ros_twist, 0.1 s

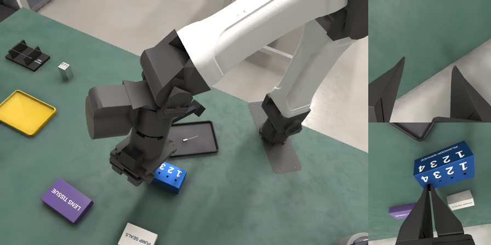R 362 -241 903, 22 21 -95, -70 71 -1, 5. L 387 218 967, -5 -4 -100, -1 100 -4, 75. Camera 382 -18 1409, -17 -52 -84, -98 19 8

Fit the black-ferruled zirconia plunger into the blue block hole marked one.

right_twist: {linear: {x: -0.002, y: 0.000, z: 0.022}, angular: {x: -0.01, y: 0.02, z: 0.00}}
right_gripper: {position: 0.000}
left_twist: {linear: {x: 0.000, y: 0.000, z: 0.000}, angular: {x: 0.00, y: 0.00, z: 0.00}}
left_gripper: {position: 0.075}
